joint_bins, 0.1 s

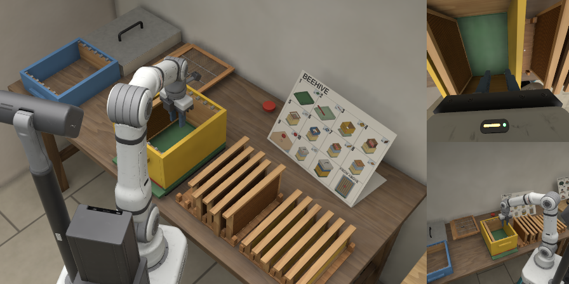R joints 3 4 117 0 59 28, 464 -24 229, 1 0 -100, -53 -85 -1, 32. Torso joints 349. Base. Camera -817 -396 1552, 67 13 -73, 19 -98 0

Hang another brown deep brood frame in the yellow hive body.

138 123 135 128 127 118 75 128 128 128 128
